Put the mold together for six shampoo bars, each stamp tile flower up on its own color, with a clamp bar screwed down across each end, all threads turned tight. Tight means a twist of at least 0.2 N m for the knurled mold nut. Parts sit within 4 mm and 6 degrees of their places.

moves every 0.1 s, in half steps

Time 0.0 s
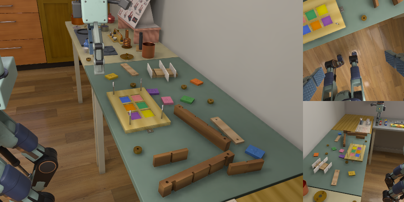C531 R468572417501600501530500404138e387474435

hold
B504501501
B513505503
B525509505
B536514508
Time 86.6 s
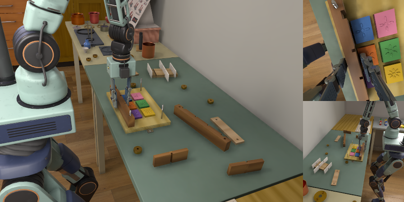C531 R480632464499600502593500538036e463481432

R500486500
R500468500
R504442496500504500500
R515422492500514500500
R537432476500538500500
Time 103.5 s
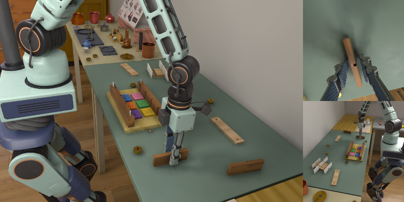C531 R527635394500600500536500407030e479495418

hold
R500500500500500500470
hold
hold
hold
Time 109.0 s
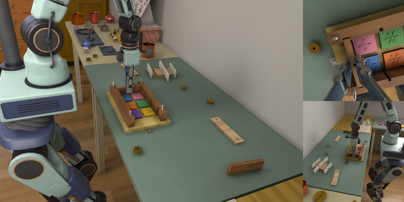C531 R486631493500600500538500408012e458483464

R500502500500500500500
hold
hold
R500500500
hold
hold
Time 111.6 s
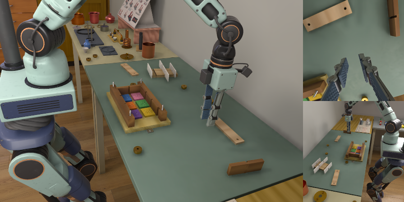C531 R559613415499600501528501404030e484496429

R592504402498504498500
R589508408498504498500
R587522410498504498500
R578536419498504498500
R557538442
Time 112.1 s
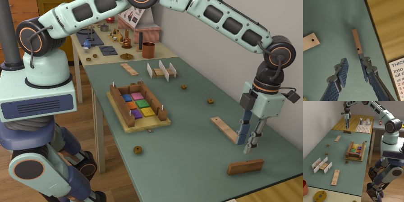C531 R581619391499600500525501403030e500521416

R534530466
R516514488
hold
hold
hold
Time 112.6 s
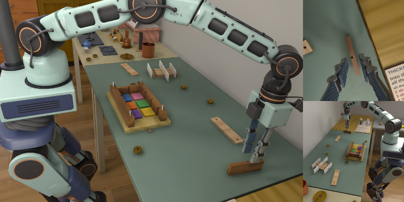C531 R584622388500600500525500403030e503530414

R500506502
R500514502
R500528502
R502540502500498500500
R500546502
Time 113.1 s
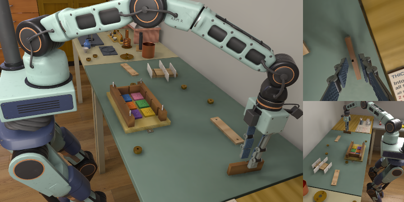C531 R584628388500600500525500403030e504532414

R500544500
R500532500
R500520500
hold
hold
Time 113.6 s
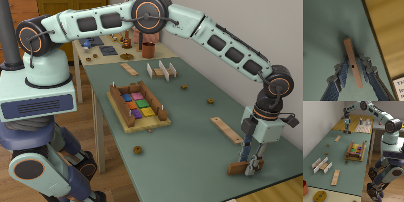C531 R584635388500600500526500403030e505535414

hold
R500500500500500500470
hold
hold
hold
hold
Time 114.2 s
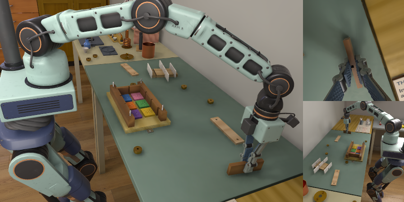C531 R584635388500600500526500403011e505535414

hold
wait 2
R491488505
R478470516
R453436537500498500500
R425410556500496500500
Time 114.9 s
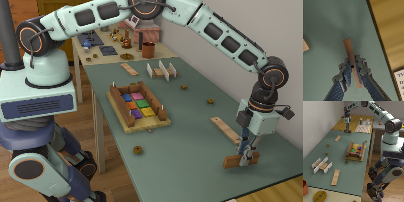C531 R579628392500600500526500403011e501524416

R405402569500494500500
R396412578502494502500
R394446580502496504500
R394478580502496504500
R394494580502494504500
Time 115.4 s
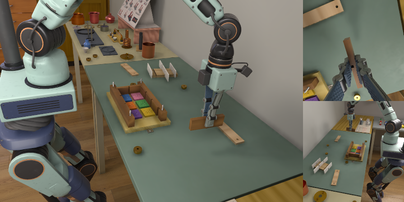C531 R551610413501600500531499405011e479492428

R394496580502494502500
R392498582502494502500
R394500580
R396500578500496502500
R396502578500494502500
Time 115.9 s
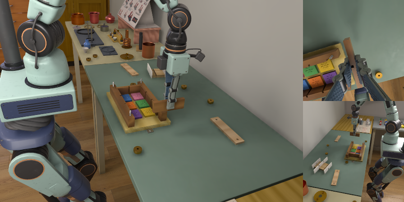C531 R522610434501600500535499406011e458479437

R407516570502494502500
R425530556
R456534533502498502500
R480530516
R495518505
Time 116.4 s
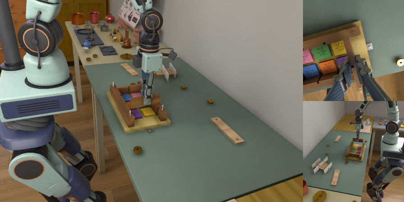C531 R505616446500600500538500408011e453477441

R500506500
hold
hold
R502502500
R502504498
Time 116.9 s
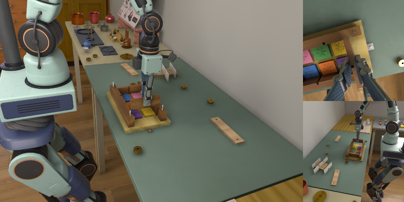C531 R505618447500600500538500408011e454477441

R502512498
R502518498
R500518500
R500514500
hold
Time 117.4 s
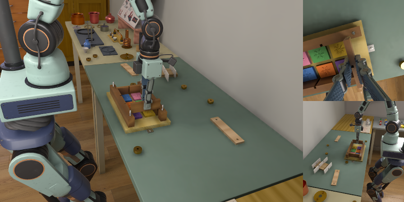C531 R505622446500600500538500408011e457479441

hold
R500500500
hold
hold
R500504500
R500510500
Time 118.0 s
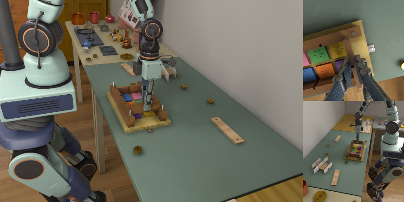C531 R505623446500600500538500408011e458479441

R500520500
R500530500
R500534500
R500530500
R500520500
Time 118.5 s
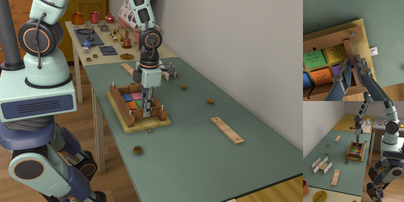C531 R505630446500600500538500408011e465482441

R500512500
hold
R500502500
hold
hold
R500502500500500500512
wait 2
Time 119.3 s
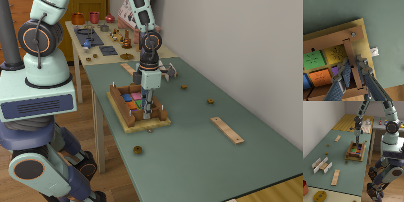C531 R506632446500600500538500408016e467483442

hold
hold
hold
R500486500
R500470500
R502450504500498500500
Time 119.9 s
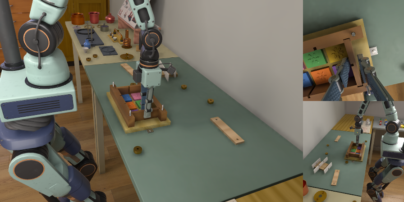C531 R505629446500600500538500408023e463482441

R504440515500494500500
R509456545500484500500
R517482581500472500500
R524498608500462502500
R526500624500456502500e534518532
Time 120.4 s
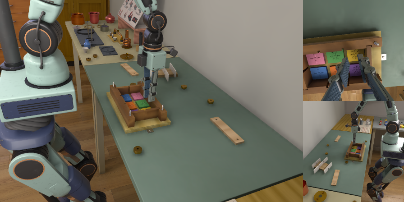C531 R509619462499600500556500417024e459480446

R525500628500454500500
R527502630502454498500
R527502630502454498500
R527500630502454500500
R525500628502454500500
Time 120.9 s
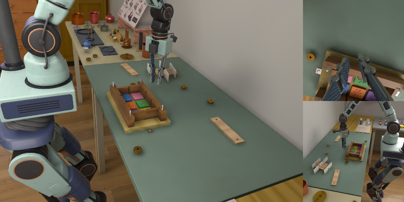C531 R516619498499600499586500448024e469487458

R527502630502454498500
R527502630502454498500
R525500630502454500500
R527500630502454500500
R527502628502454498500
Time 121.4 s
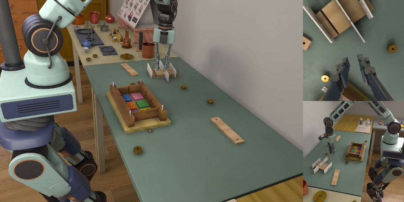C531 R522619534499600499599501490024e480502474

R526502622502456498500
R523502609502462498500
R517508579502472498500
R511514544502484498500
R506510519
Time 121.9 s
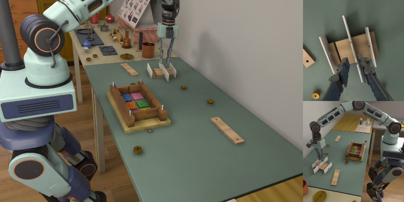C531 R527621558499600499598501521024e485520489

hold
hold
hold
hold
hold
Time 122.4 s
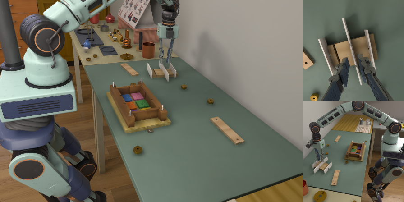C531 R527622559500600500598500521024e485520489

R500504502
R499512506
R499528506
R500540504500502500500
R500544502
